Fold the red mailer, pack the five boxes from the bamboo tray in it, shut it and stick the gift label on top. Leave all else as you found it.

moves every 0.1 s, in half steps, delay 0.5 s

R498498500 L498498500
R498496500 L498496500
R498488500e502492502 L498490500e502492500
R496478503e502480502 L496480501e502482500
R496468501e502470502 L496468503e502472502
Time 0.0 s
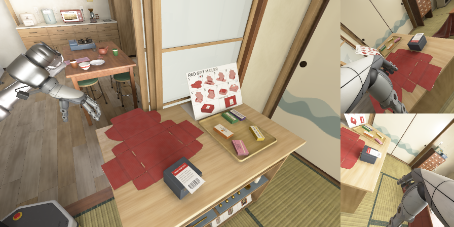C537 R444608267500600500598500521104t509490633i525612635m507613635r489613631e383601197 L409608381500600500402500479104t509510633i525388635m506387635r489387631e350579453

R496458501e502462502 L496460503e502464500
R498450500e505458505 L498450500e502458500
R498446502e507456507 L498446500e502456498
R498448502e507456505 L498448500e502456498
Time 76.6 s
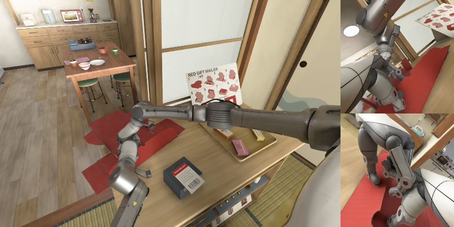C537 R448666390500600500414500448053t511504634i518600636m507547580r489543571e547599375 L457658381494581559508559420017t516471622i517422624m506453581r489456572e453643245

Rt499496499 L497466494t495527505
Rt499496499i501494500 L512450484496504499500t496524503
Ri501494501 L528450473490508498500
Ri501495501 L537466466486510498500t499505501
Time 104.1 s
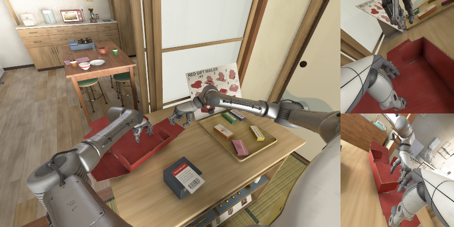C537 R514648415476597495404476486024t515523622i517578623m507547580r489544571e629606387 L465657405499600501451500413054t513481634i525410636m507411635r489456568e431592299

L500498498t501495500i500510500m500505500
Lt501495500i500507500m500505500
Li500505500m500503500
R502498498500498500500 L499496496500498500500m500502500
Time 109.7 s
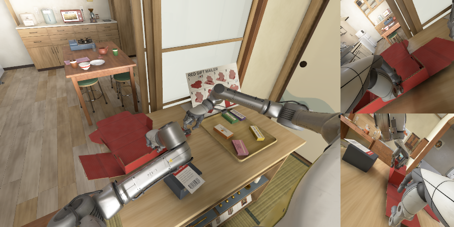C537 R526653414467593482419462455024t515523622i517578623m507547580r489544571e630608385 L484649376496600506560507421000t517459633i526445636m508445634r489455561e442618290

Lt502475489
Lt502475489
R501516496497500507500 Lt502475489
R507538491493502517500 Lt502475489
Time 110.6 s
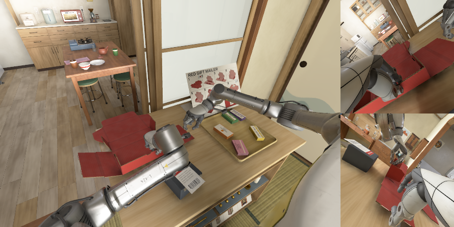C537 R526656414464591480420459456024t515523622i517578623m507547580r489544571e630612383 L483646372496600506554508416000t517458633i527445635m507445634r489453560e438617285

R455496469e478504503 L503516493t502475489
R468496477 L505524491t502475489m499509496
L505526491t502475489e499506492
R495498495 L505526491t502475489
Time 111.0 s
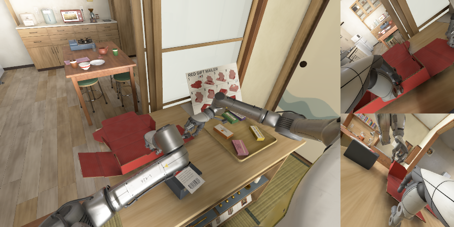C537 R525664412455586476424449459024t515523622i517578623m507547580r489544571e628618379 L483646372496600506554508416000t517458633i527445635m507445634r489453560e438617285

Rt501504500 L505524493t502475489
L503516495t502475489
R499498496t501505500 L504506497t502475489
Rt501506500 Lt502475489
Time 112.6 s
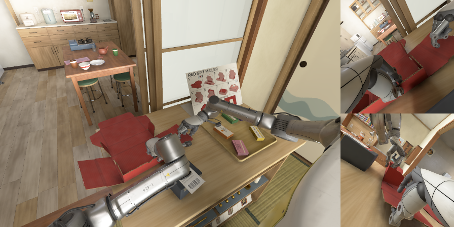C537 R517664407455586476425449459021t516526622i517578623m507547580r489544571e624619379 L485654369496600506554508416001t517461634i527443635m507444634r489453560e439620282

Rt499497500 L467492519496550501500t498511500i499489500m500488500r500501506e443446470
L463498522498554498500t498510500i499489500m500488500e446446466
L463498522498556498500t498511500i499489500m500488500r500501503
L465498522498556498500t498511500i500489500m500488500
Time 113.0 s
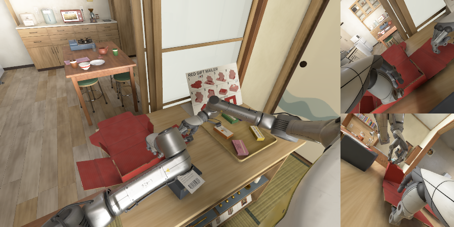C537 R517664407455586476425448459020t516527622i517578623m507547580r489544571e624619379 L485645368496600506553507415012t516466633i527436635m507437634r489454562e438618284

L465498522498556500500t498511500i500489500m500489500
Rt500500501 L463498522498556500500t498511500i500488500m500489500
L463498522498554498500t498511500i500488500m500489500
L463498522498554498500t498511500i500489500m500489500
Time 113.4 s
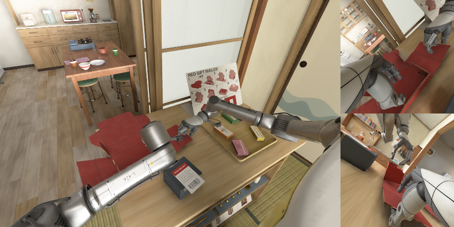C537 R517664407455586476425449459024t515522622i517578623m507547580r489544571e624619379 L480642372497600504523505403042t514479634i526421635m507421635r489456570e428607280

L465496522498554498500t498511500i500490500m500489500
L463496522496554499500t498510499i500493501m500489500
L463498524496554499500t499506499
L463500524498554500500t500501500i500496500
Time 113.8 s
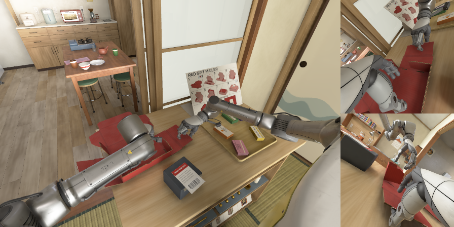C537 R517664407455586476425449459024t515522622i517578623m507547580r489544571e624619379 L473642376497600503484502401069t511493634i526407636m507407635r489456571e420595277

Rt500501499 L472510518498546500500
L480526513498536500500
L487538508498522500500
L492542503500512500500
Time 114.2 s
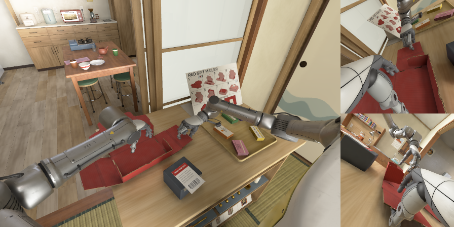C537 R517664407455586476425449459025t515522623i517578623m507547580r489544571e624619379 L465642382498600500443499418101t509508634i526392636m507391635r489456571e417579282

Rt500501500 L498542498
L500542498
L500544498
L500544498
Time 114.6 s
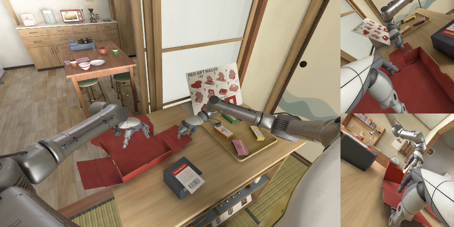C537 R517664407455586476425449459024t515522622i517578623m507547580r489544571e624619379 L460645385498600499423498437102t509508634i526391636m507389635r489456571e419578288

L499544496e512518510
L501542496e514522510
L500534498e513522508
L503530493e511522504
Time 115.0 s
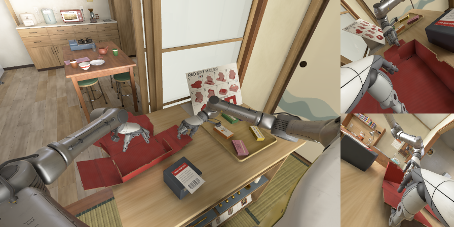C537 R517664407455586476425449459024t515523622i517578623m507547580r489544571e624619379 L459654386499600499419499441102t509508634i526391636m507389635r489456571e422583290

L503526491
L504534489
L503536491
L503534491
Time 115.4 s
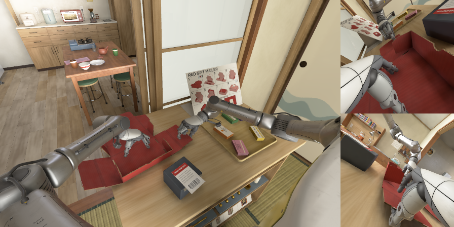C537 R517664407455586476425449459023t515523622i517578623m507547580r489544571e624619379 L459663386499600499419498441102t509508634i526391636m507389635r489456571e424588291

Li500497499m500500503
Lm500499503
hold
Li501496498m501499503
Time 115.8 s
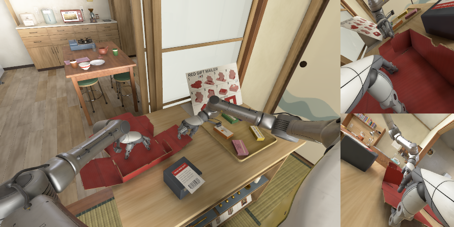C537 R517664406455586476425449459023t515523622i517578623m507547580r489544571e624619379 L459666386500600502420501440102t509509633i525391636m506389633r489456571e425591290

Lt500498501m501499504
R498500502 Li501495498m501498504
Lt500497501i501494497
R498500502 Li501494497
Li500495499m500500502
Lt500494502i500499500m500502501r500500499
R498494500498500502500t500499500 Lt500489503i499503501m500505501r500500497
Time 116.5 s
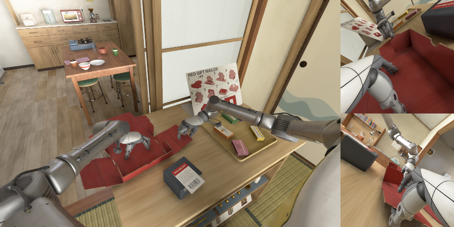C537 R517664406455586476425449459023t515523622i517578623m507547580r489544571e624619379 L459666386501600503420502440102t509510633i525392636m507390634r489456571e425591289

R491478495497496505500 L503534491490502503500t500490502m500504501
R484460490495492507500 L500532490492502501500t500492502m500503502r500500497
R473444484497494507500t500501500 Lt500492502i500502501r500500497
R464436479 Lt500493502m501501502r500500497
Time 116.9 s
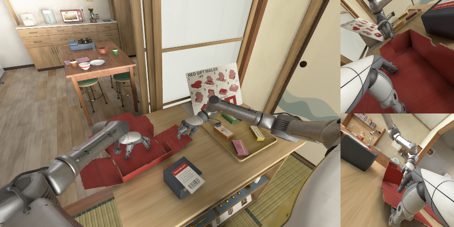C537 R517664407455586476425449459023t515523622i517578623m507547580r489544571e623619380 L459666386501600504420503440103t509509633i526390636m507390635r489456571e425591289

R454434475 Lt500494502i500501500m501500502r500499497
R445438474e477480520 Lt500495501
R439442471t501503499e469480521 Lr500499500
R433446470e463484520 Li500499500r500500502
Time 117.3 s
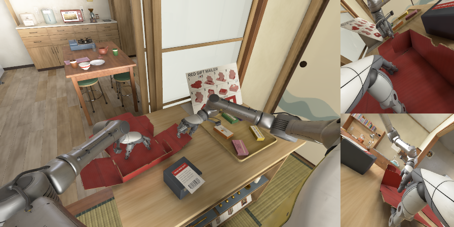C537 R515660406453584473427446458025t515521622i517578623m507547580r489544571e623619380 L459666386501600503420503441103t509510633i525391636m506391634r489456568e425591290

R428454467e454490515 Lt500496502
R442466479500500500500t500503500 Lm501499502r500501502
R491486518503500493500 Li500499500r500501502
R533500556508500487500 Lt500497501
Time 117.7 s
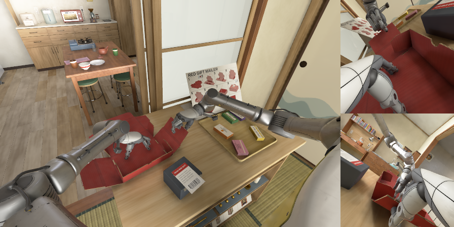C537 R507647401452583472428445458025t515521622i517578623m507547580r489544571e620616383 L459666386501600503420503441102t509510633i525392636m506391634r489456564e425591290

R541498583511500482500 Lr500500502
R517494586515500481500 Lr500500502
R481498574520500485500
R452508556526498488500t500500501
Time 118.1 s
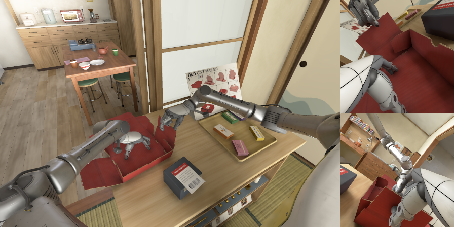C537 R493637395453584472428445457023t515523622i517578623m507547580r489544571e612612387 L459666386501600503420502441103t509510633i525390636m506391634r489456567e425591290

R431516539531498491500 Lr500500501
R423520528531500493500t500499500e425476510
R420522522532500495500
R420520522532500495500
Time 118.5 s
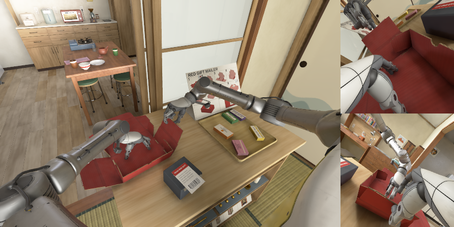C537 R500637410461590478423456454022t515524622i517578623m507547580r489544571e611605391 L459666386501600503420502441103t509510633i525390636m506391634r489456569e425591290

R420522522532498495500
R430520521530498495500
R457512511
hold
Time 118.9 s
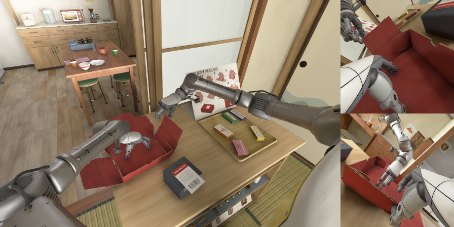C537 R488640420468595495421470446023t515524623i517578623m507547580r489544571e596600394 L459666386501600503420502441103t509510633i525390636m506390634r489456570e425591290

R500502500504502501500
hold
R500502500500500500500
hold
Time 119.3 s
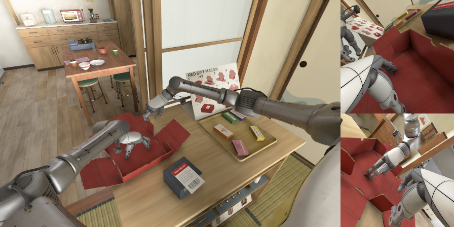C537 R473645425471595514421485440023t515523622i517578623m507547580r489544571e581597393 L459666386501600503420502441103t509510633i525390636m506390634r489456570e425591290

hold
hold
hold
hold
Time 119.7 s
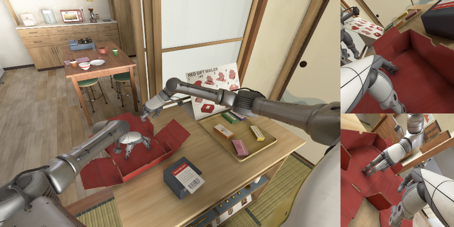C537 R471645426471594518421487440023t515523622i517578623m507547580r489544571e580597392 L459666386501600503420502441103t509510633i525390636m506390634r489456570e425591290

R500502500
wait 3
R498516500t500502500i500498500
R494530501t501505500i500496500
R494538501i500496500
R494536503t501505500i501496500
R494536503t501504500i501496500
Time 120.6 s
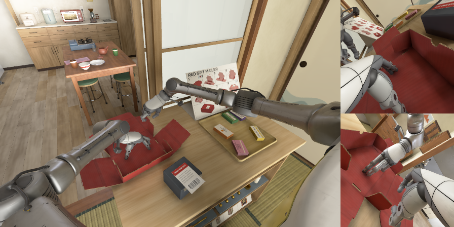C537 R471645426471594517421487440023t515523622i517578623m507547580r489544571e579597392 L459666386501600503420502441103t509510633i525390636m506390634r489456570e425591290

R494534503t501504500i501496500
R498522502t501504500i500496500
Rt501504500i500496500
R500500500t501504500i500496500
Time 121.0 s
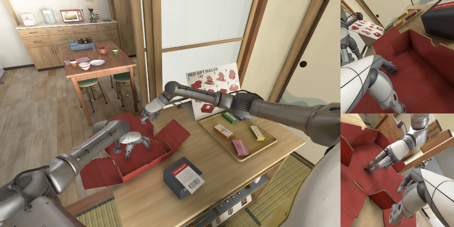C537 R470651426471594517421487440017t516527622i517574623m507547580r489544571e577599391 L459666386501600503420502441103t509510633i525390636m506390634r489456570e425591290

Rt500504500i500496500
Rt501504500i501496500
Rt501504500i501496500
Rt501504500i501496500
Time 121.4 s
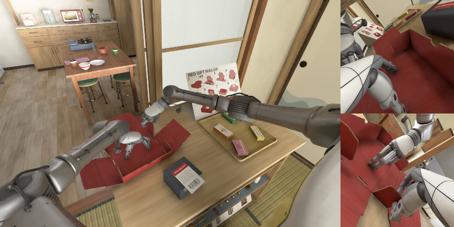C537 R469657426471594517421487440010t517532622i518570623m507547580r489544571e574601389 L459666386501600503420502441103t509510633i525390636m506390634r489456570e425591290

Rt501504500i500496500
Rt501504500i500496500
Rt501504500i500496500
Rt500504500i500496500
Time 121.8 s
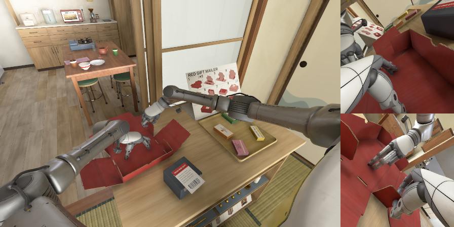C537 R469657426471594517421487440003t517537622i519565623m507547580r489544571e574601389 L459666386501600503420502441103t509510633i525390636m506390634r489456570e425591290

Rt500499500i500495500
Rt500506498i501494497m500500499r500500499
Rt501513494i502488492m500500497r500500497
Rt502520491i503484489m500500496
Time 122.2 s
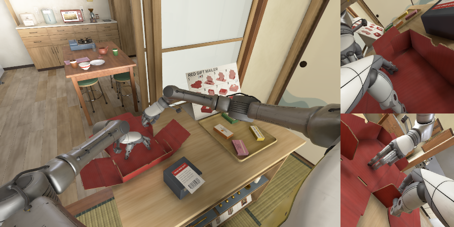C537 R469657426471594517421487440000t518542622i519560624m507547580r489544571e574601389 L459666386501600503420502441103t509510633i525390636m506390634r489456570e425591290

Rt502519491r500500497
Rt502520491m500500497r500500497
Rt502519491i503483490m500500497r500500497
Rt502519491m500500497r500500497
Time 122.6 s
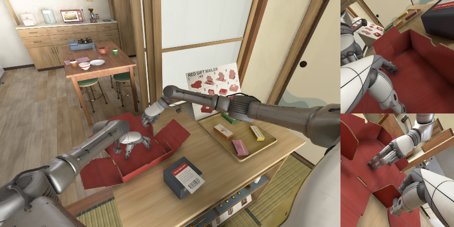C537 R469657426471594517421487440000t518542622i519558624m507547579r489544571e574601389 L459666386501600503420502441103t509510633i525390636m506390634r489456570e425591290

R499500496t502519491m500500497r500501497
R506492487t502519491m500500497r500501497
R512484474t502520491m500500497r500501497
R519482465t502520491m500500497
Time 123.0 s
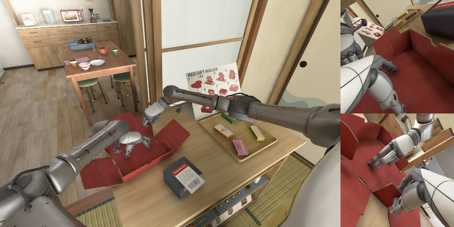C537 R469657427471594517421487440000t519544622i521558623m507547575r489544567e574601389 L459666386501600503420502441103t509510633i525390636m506390634r489456570e425591290

R522486460t502520490m500501498r500501498
R524492460t502520490i504483489m500501498
R524496460t502519490m500501499r500502499e541508504
R524502460500498500500t502519491
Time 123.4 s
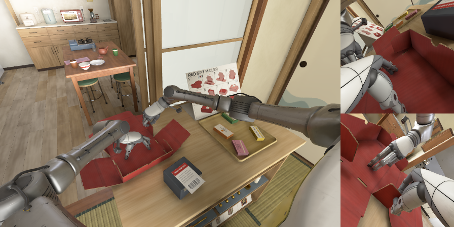C537 R470655425471594518421487441000t518543622i519557624m507547571r489545563e576601389 L459666386501600503420502441103t509510633i525390636m506390634r489456570e425591290

R523508462500498502500t502519491
R516508471t502519491
Rt502519491
Rt502519491
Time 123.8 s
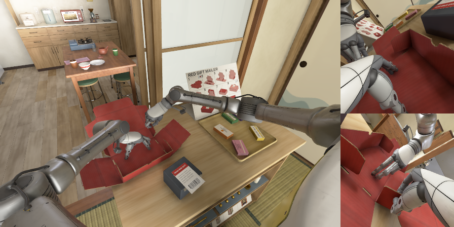C537 R474652418471594518421487441000t518543622i519558624m507548568r489546561e585603391 L459666386501600503420502441103t509510633i525390636m506390634r489456570e425591290

Rt502519491
Rt502519491 L500500500500500500500
Rt502519491
Rt502519491 L500502500
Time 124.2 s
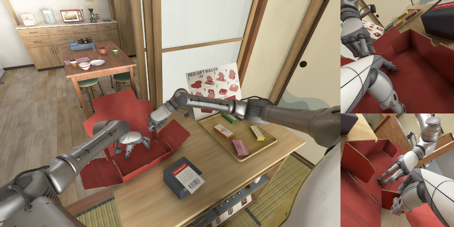C537 R478653413470593519421487440000t518543622i519558624m507548568r489547560e593605391 L459666386501600503420502441103t509510633i525390636m506390634r489456570e425591290

R501504494500500500500t502519492
Rt502519492
Rt502519491 L502498498500500500500
Rt502519491i504483488
Rt502519491
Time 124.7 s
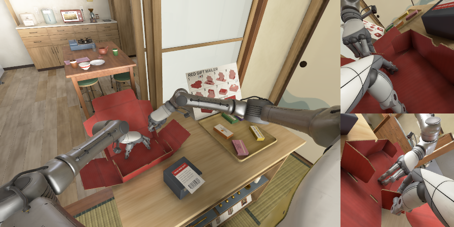C537 R478653413470594519421487440000t519543622i519558624m507548568r489547560e593606391 L459666386501600503420503440103t509509633i525390636m507390635r489456570e424591289

Rt502519491i504483489
R503506495t502519492 L502502498t500499500
R510510484t502519492 L503518493500500502500m500499500
R516514475502500502500t502519492 L504532487501502506500t500501500i500499500m500498500r500500501
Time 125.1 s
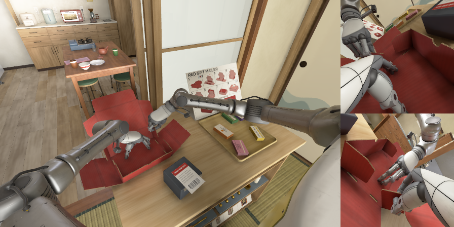C537 R478653413470593519421487441000t519544622i519558624m507548568r489547560e593606391 L459666386501600503420503440102t509509633i525390636m507390636r489456570e424591289

R519522469507500503500t502519492 L504534485501502508500i500498499
R518526471507500505500t502519491 L502534488501500506500
R518532473509498505500t502519491 L500532490501500506500m501497501
R515534478509498507500t502519491 L500530490501500506500i501497499
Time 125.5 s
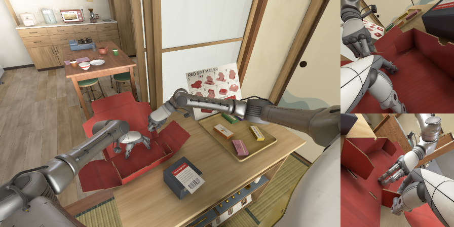C537 R478653413470593519421487440000t519544622i519557623m507548568r489547560e593606391 L459666386501600503420503440102t509508633i525390636m507390636r489456570e424591289

R510528484t502519492 L500520490501500506500m502496502
R503518493502500502500t502519492 L500508490i502497499
Rt502519492 L501492492i502497499m503496502
Rt502519492 L501478496t500501500
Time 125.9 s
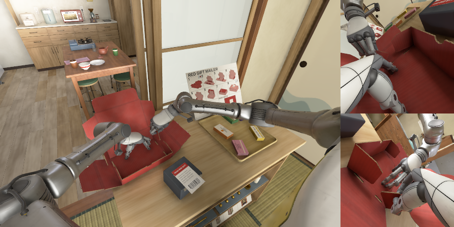C537 R482655407467591524421487440000t519544622i520557623m507548568r489547560e601610388 L459666386498600508419503441103t509510633i525390636m506390634r489456571e424592287

Rt502519492 L502476500
Rt502519491 Li500499500m499502499
Rt502519491 Li499500500
Rt502519491 Lm499502499
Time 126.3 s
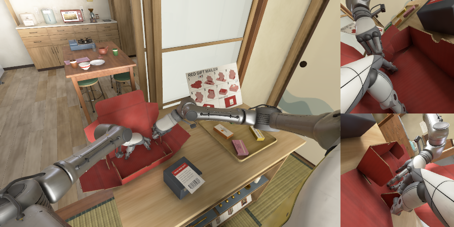C537 R483657405464589527422487439000t519544622i520557623m507548568r489547560e603613387 L459666385495599511419503441104t509509633i525389635m505388635r489456571e423592285

Rt502519491 L499494496t500498501i499501501m500502500
Rt502519492 L489460483498498500500t501495501i500505501m500505500
Rt502519492i503484491 L477422469498498498500t501492501i500508500m500508500e469448472
Rt502519492 L465404459497498496500t502490501i500509500m500510500
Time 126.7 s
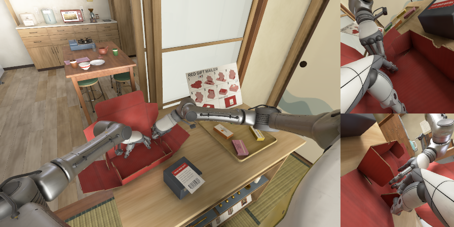C537 R483658405464589527422487439000t519544622i520557623m507548568r489547560e604613387 L459663385495599509419501441104t509510633i526388635m508387636r489456571e422590285

Rt502519491i503484490 L458408452497498494500t501492500m500511500
R498510498t502519491 L443430444497496492500i500505499m500511500
R497512494500498498500t502519491 L428450438498496490500t501498498i500507499m500511500
R495514493t502518492 L415468432500496488500t501495500i500510500m500511500
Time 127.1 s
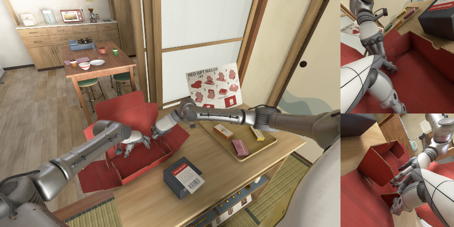C537 R483658405464589527422487439000t519544622i520557623m507548568r489547560e604613387 L459660384494599508419500441102t509509633i525391636m507389635r489456571e420588284

R495514493t502518492 L410478429500496486500t501492500i500510500m500505500
R495514493t502518492 L408484429502496486500t502490500i500505500m500504500e485488431
R495514493500498500500t502518492 L410484431502496486500t501496500i501500500m500501500
Rt502518492 L412486429502494486500t500495500i500503500m500505499r500500499
